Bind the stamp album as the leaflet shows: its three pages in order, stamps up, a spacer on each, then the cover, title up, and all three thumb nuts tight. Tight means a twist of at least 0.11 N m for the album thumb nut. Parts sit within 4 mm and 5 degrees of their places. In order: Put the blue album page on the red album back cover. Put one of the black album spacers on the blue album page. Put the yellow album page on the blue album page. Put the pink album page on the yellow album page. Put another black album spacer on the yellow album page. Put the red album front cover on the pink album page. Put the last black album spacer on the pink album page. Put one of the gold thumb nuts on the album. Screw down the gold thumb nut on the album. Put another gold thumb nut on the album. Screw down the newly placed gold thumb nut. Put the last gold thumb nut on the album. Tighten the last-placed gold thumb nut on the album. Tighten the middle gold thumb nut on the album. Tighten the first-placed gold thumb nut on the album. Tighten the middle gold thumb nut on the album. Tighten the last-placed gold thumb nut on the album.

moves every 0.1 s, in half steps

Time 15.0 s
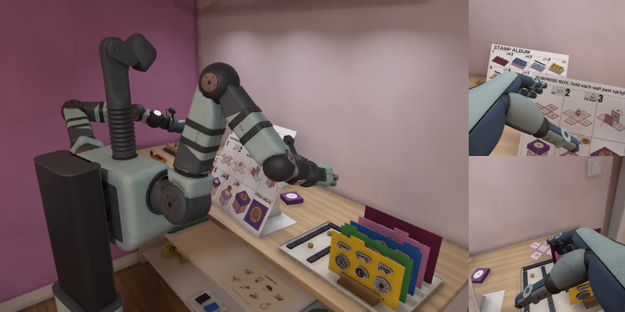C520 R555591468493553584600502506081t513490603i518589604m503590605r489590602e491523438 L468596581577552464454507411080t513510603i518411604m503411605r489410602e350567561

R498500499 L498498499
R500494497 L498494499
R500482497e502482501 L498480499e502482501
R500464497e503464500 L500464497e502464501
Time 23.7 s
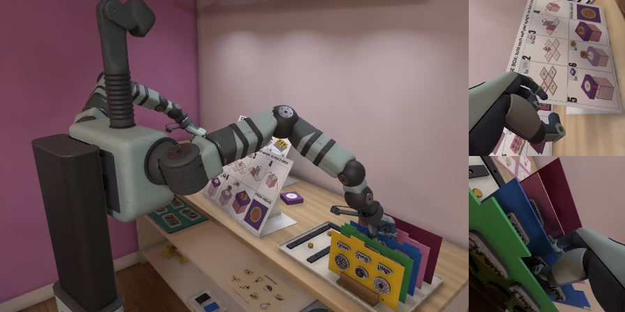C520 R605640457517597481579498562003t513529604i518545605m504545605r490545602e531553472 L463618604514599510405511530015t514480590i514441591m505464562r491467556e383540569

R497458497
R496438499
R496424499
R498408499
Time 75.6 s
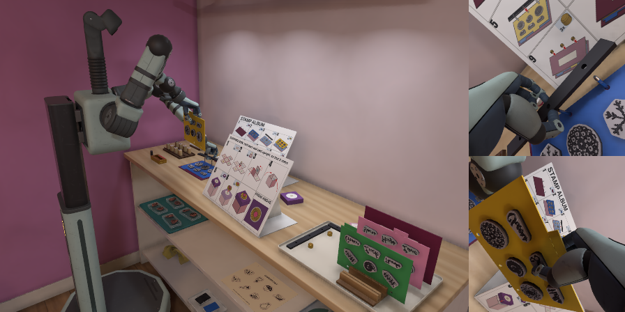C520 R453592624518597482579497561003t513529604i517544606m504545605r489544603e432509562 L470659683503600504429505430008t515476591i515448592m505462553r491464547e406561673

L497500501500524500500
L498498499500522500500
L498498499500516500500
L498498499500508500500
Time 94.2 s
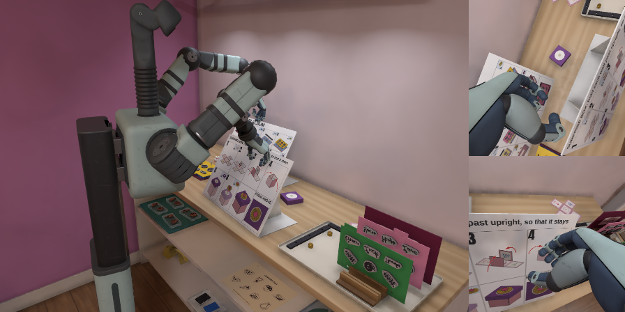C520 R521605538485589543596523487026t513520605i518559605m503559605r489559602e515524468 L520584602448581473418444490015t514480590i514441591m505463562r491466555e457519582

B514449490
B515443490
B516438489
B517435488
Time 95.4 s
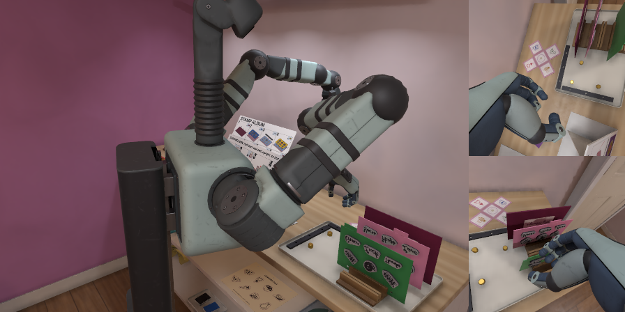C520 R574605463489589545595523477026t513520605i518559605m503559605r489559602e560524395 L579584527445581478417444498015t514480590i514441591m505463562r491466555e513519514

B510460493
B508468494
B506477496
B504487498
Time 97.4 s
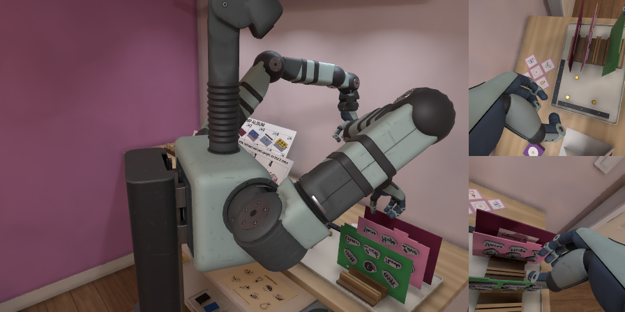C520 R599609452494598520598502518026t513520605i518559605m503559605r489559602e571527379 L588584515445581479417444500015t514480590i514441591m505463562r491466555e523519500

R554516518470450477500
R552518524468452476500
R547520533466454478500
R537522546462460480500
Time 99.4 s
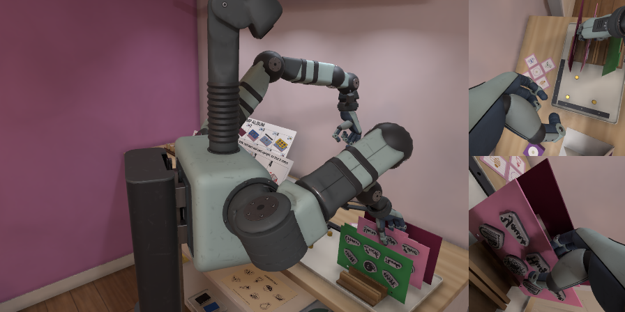C520 R613640464517597482579498562026t513520605i518559605m503559605r489559602e573548406 L588584515445581479417444500015t514480590i514441591m505463562r491466555e523519500

hold
hold
hold
hold
R500498498
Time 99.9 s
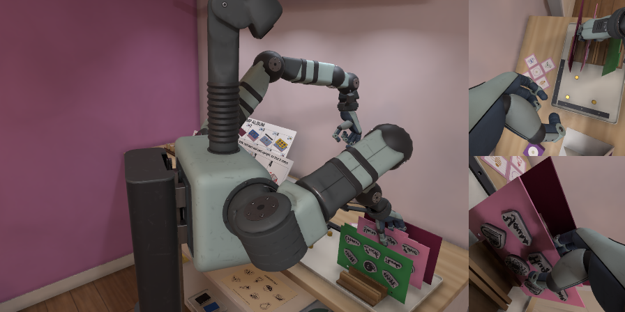C520 R613641464517597482579498562026t513520605i518559605m503559605r489559602e573549406 L588584515445581479417444500015t514480590i514441591m505463562r491466555e523519500

hold
R500498496
hold
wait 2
Rt500504500i500497500m500497500r500497500
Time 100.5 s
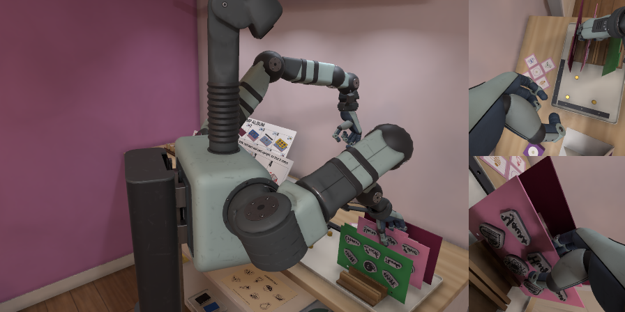C520 R613641464517597482579498562026t513520605i518559605m503559605r489559602e573549406 L588584515445581479417444500015t514480590i514441591m505463562r491466555e523519500

Rt500505500i500495500m500495500r500495500
Rt500505500
Rt500504500i500495500m500495500r500495500
Rt500504500i500495500m500495500r500495500
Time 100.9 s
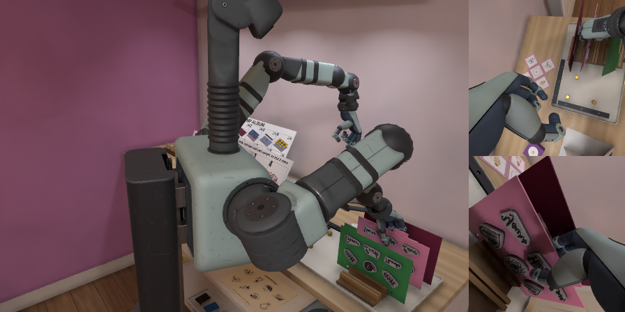C520 R613640464517597482579498562017t513525605i518554605m503554605r489554602e573549406 L588584515445581479417444500015t514480590i514441591m505463562r491466555e523519500

Rt500504500i500495500m500495500r500495500
Rt500505500i500495500m500495500r500495500
Rt500505500i500495500m500495500r500495500
Rt499500500i500494500m500495500r500495500
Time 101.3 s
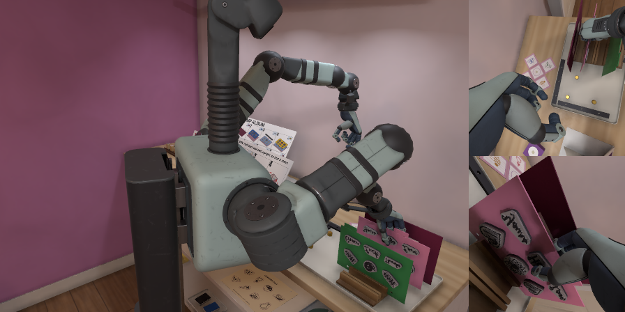C520 R613640464517597482579498562007t513529605i518548606m503548606r489548602e573549406 L588584515445581479417444500015t514480590i514441591m505463562r491466555e523519500

Rt500503499i499498499m501499499r500499500
Rt501516494i499493497m501497498r500498499
Rt503529487i499488494m501494496r501496498
Rt505534481i499483491m500491495r501495498
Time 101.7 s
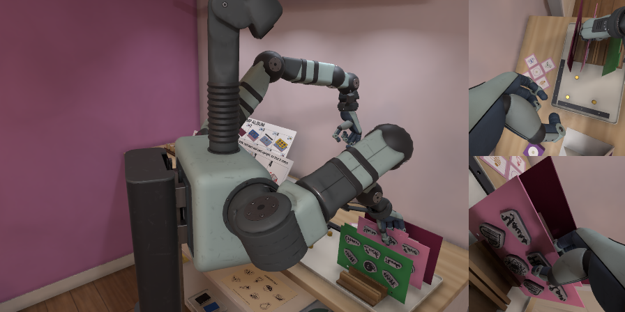C520 R613641464517597482579498562003t513530604i518546605m504547605r489547602e573549406 L588584515445581479417444500015t514480590i514441591m505463562r491466555e523519500

Rt504533482
Rt504532483
Ri500482491
R498488498t505532483 L498504498502494498500
R498470496 L498512498507484495500
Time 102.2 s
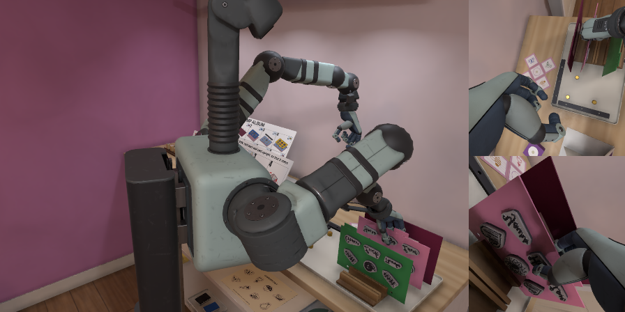C520 R613640464517597482578498562003t512531604i517546605m502547605r489547602e573548406 L588585515446581478417444498015t514480590i514441591m505463562r491466555e523519500

R496450496 L498522500513474491500
R496436496502502500500 L498532502517462490500
R494422497 L498540502520454486500
R498406498 L498546502522450486500
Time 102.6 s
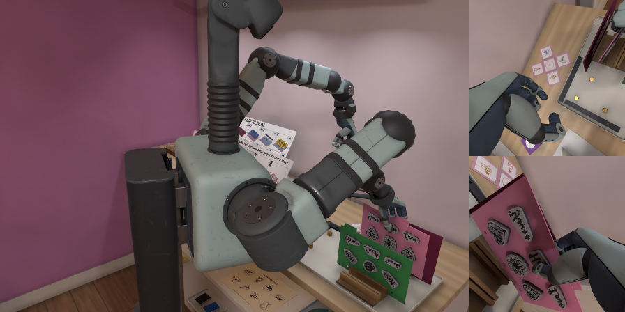C520 R613628464517597482579497561002t514532604i517548605m502546605r490544602e571540403 L588591516458587475417452471015t514480590i514441591m505463562r491466555e519516500

R498396500e480450480 L496548504522446486500
R498392498e478452480 L494552503521446488500
R494396485502500500500e481452468 L490554501519446488500
R486408466504498502500 L486556500519446490500
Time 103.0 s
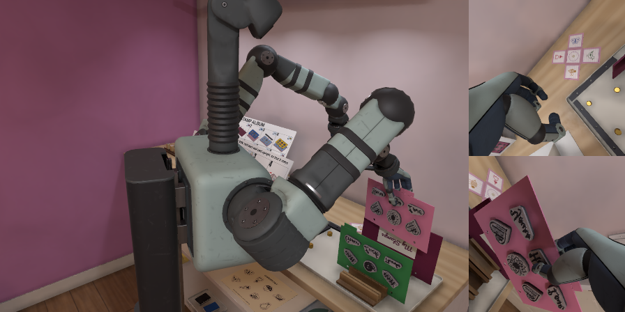C520 R613606463517597483579497561002t514532604i516548605m502546604r490544602e566529397 L588603517476594476432466435015t514480590i514441591m505463562r491466555e519515499

R470426446506496505500t502530483i500479490m502492496 L482556500519444492500
R452448426507494507500 L478558500517444492500
R434462424505496507500 L472560499517444494500
R418468437501500506500 L468564499515442494500
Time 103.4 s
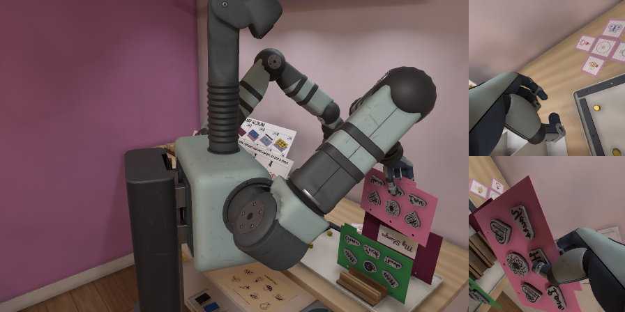C520 R604594450514598487577497564002t514532604i517548606m504546605r490544602e563519379 L584615518490598481463479410015t514480590i514441591m505463562r491466555e524518496

R409470450498502504500 L466566498515442496500
R406472456494504499500t500529484m500491496 L464568500512442497500
R408472456492504497500e458468475 L462570496512442497500
R417474453494504495500e458472475 L463570492514442500500
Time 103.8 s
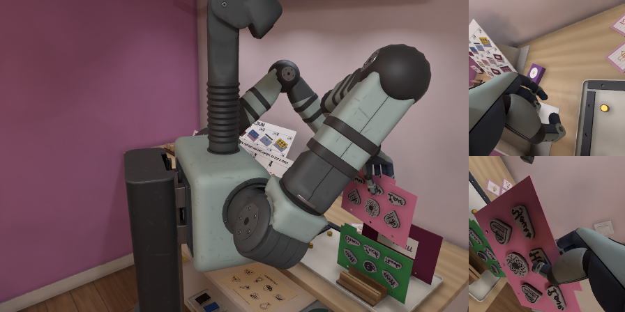C520 R585588440514598484578499563002t514532604i517548606m503546605r490544602e554511371 L577630518499599489503489401015t514480590i514441591m505463562r491466555e535526493

R432480456497504494500 L464568484516442502500
R450484464 L466568476518444504500
R468490478498502498500 L471566473517446506500
R485496490 L477562469517450508500
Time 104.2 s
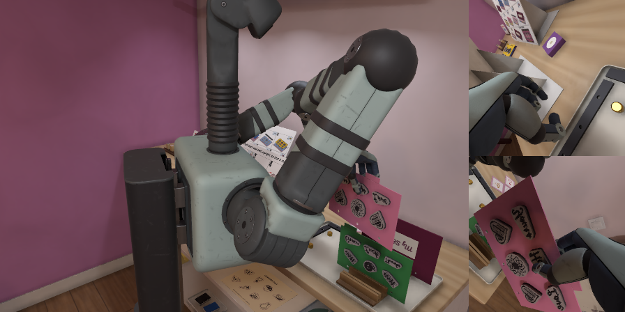C520 R575584433517597483579497561002t514532604i517548606m503546605r490544602e547506367 L571643515499600499538500408015t514480590i514441591m505463562r491466555e546541487

R494498499498500500500 L485556474515460508500
L490550483510476505500
L493534491506488503500
L494514497
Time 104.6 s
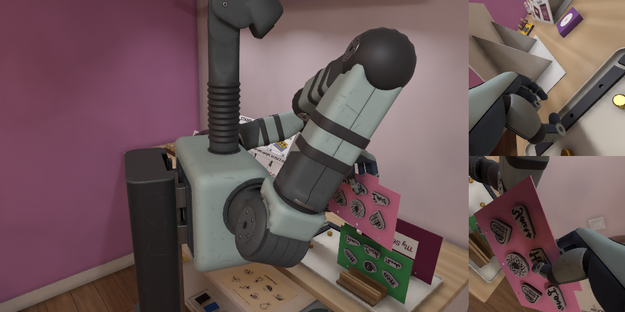C520 R574584433517597482579497561002t514532604i517548606m503546605r490544602e546506367 L568655511493599508560510421015t514480590i514441591m505463562r491466555e552554482

Rt499529484
R498500500
hold
hold
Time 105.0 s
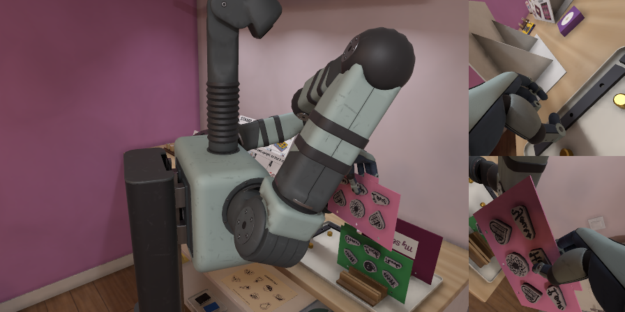C520 R574584433517597482579497561002t514532604i517548606m503546605r490544602e546506367 L568655510493599508560511421015t514480590i514441591m505463562r491466555e552555482

hold
R496498502 L498498502
L498498502
hold
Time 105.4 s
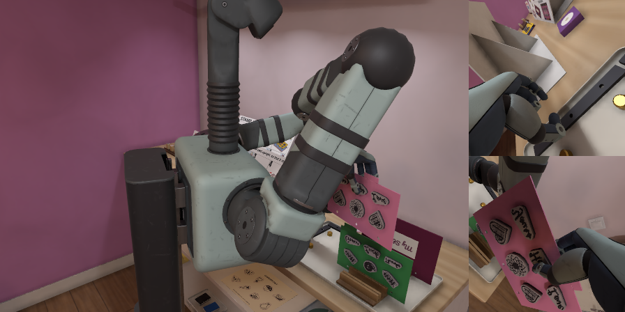C520 R574584433517597482579498561002t514532604i517548606m503546605r490544602e546506368 L568655511493599508560511421015t514480590i514441591m505463562r491466555e552554482

hold
Rt498529485i499478489
L498502500
L496516500498500498500
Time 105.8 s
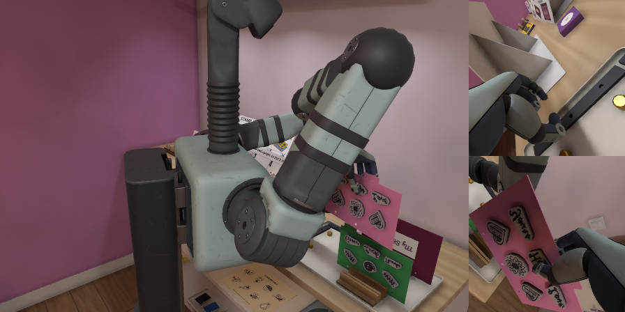C520 R574584433517597482579497561003t513531604i518547605m503546605r490545602e546506368 L568655511493599508560511421015t514480590i514441591m505463562r491466555e552555482

Rt499530484i498481491 L494532499494500495500
L494542499492500495500
L494544499494500495500
R498500500 L496538500
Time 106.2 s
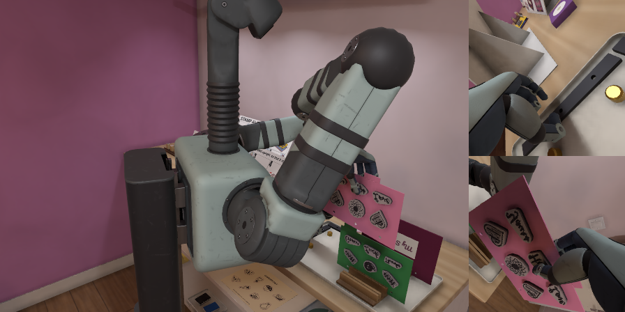C520 R574584433517597482579497561003t512531604i517547605m503546605r490546602e546506368 L567664511496600504560506420015t514480590i514441591m505463562r491466555e553560485

L498530498
L498526498
L498522498
L498514500
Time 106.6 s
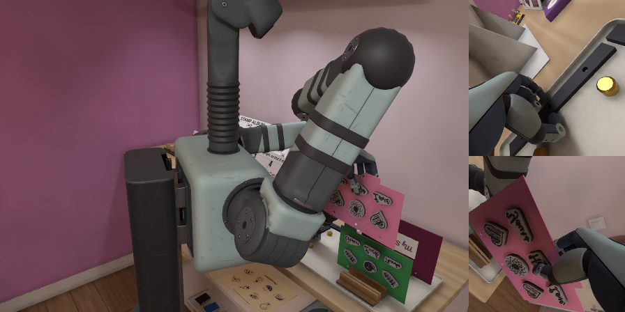C520 R574584433517597482579497561003t512531604i517547605m503546605r490546602e546506368 L567669511496600505561506421015t514480590i514442590m505463562r491466555e554564485

Li500499502
hold
hold
L498496496490502495500i499499503
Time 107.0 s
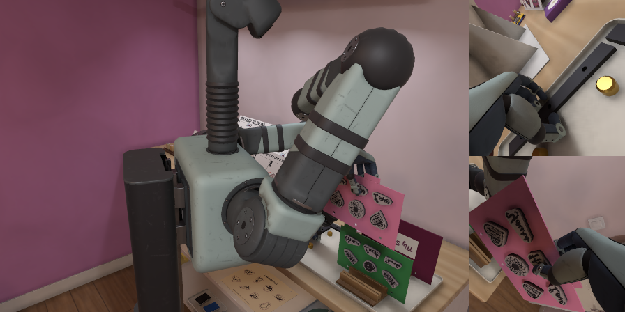C520 R574585433517597482579497561003t512531604i517547605m503546605r490546602e546506368 L567669511496600505561507421014t514480590i514442590m505463562r491466555e554565484

L499484492483502490500i499499504
L501484492481500486500
L503488490480500484500i500500499
L503496490481500486500
